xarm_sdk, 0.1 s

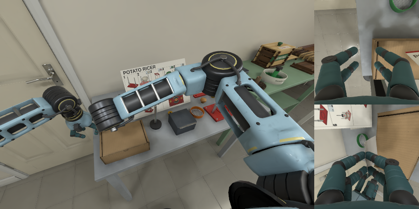R 505 2 206, 64 -3 -77, -77 3 -64, 0, tips 19 -8 129, 19 3 129, -19 8 129, -19 -4 129. L 533 132 141, 17 -1 -98, -6 -100 0, 36, tips 19 26 131, 19 -26 131, -19 -26 131, -19 26 131. Base. Head -22 44. Camera 130 -30 607, 67 -27 -70, -37 -93 0
right.set_servo_cartesian([505.1, 2.3, 205.8, -140.2, -0.3, -92.6])
right.set_gripper_position(0)
right.move_thumb(18.9, -8.3, 129.3)
right.move_index(18.6, 3.4, 129.4)
right.move_middle(-18.6, 8.1, 129.1)
right.move_ring(-18.6, -4.1, 129.4)
left.set_servo_cartesian([533.0, 132.2, 140.7, 179.8, -10.0, -3.1])
left.set_gripper_position(271)
left.move_thumb(18.6, 25.8, 131.4)
left.move_index(18.6, -26.0, 130.9)
left.move_middle(-18.6, -26.0, 130.8)
left.move_ring(-18.6, 26.0, 131.1)
base.move(0.0, 0.0, 0.0)
head.move(-22.0, 44.0)

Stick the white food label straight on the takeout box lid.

right.set_servo_cartesian([505.5, 2.1, 205.4, -140.2, -0.3, -92.5])
right.move_thumb(18.8, -3.2, 127.3)
right.move_index(18.6, -4.9, 125.3)
right.move_middle(-18.6, -0.3, 125.8)
right.move_ring(-18.6, 4.3, 125.2)
left.set_servo_cartesian([533.1, 132.4, 140.6, 179.8, -10.0, -3.1])
left.set_gripper_position(274)
left.move_thumb(18.6, 26.7, 131.0)
left.move_index(18.6, -26.1, 130.9)
left.move_middle(-18.6, -26.3, 131.4)
left.move_ring(-18.6, 25.5, 131.1)
base.move(0.1, -0.1, 0.0)
